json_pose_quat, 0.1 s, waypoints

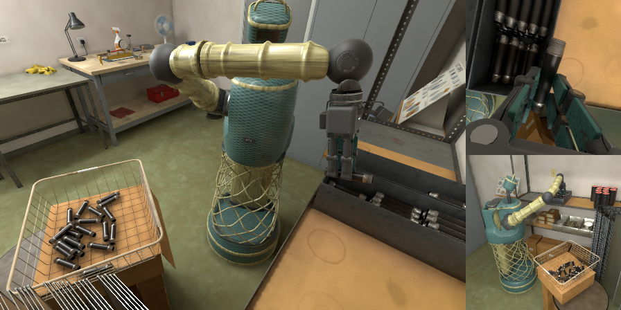R 672 295 1266, 22 22 -95, 91 -39 12, 21. Base. Camera 1150 142 1587, -79 -18 -58, -26 96 6
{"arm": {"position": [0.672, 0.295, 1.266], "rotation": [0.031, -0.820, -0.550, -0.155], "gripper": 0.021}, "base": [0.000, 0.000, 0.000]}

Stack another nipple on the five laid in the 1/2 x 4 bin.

{"arm": {"position": [0.656, 0.312, 1.257], "rotation": [0.016, -0.823, -0.562, -0.077], "gripper": 0.000}}
